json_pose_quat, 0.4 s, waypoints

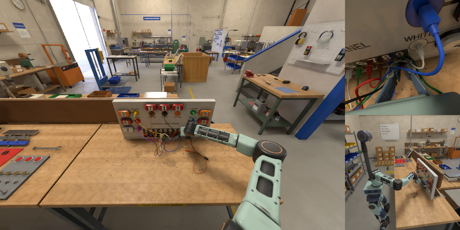R 693 33 79, 65 1 -76, 3 -100 1, 13. Base. Head 0 34. Camera 9 135 729, 83 0 -56, 0 -100 0
{"arm": {"position": [0.693, 0.033, 0.079], "rotation": [0.002, 0.938, 0.016, 0.346], "gripper": 0.013}, "base": [0.000, 0.000, 0.000], "head": [0.000, 0.595]}

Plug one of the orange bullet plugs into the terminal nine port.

{"arm": {"position": [0.692, 0.033, 0.078], "rotation": [0.002, 0.940, 0.016, 0.341], "gripper": 0.032}}
